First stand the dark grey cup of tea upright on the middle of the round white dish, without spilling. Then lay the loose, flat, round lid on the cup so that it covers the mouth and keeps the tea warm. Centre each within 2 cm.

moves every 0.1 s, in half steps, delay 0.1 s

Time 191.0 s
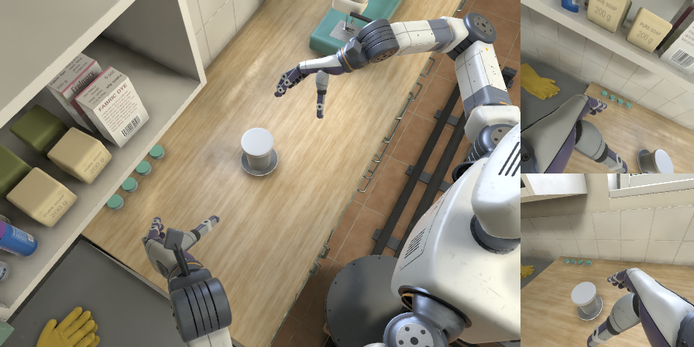C563 R518688392462575445418500557096t515488623i521605624m504606625r487607622l473601604e628685436 L460668310519557580596474495096t515512623i521394624m504394625r487393622l472396602e489692212

done
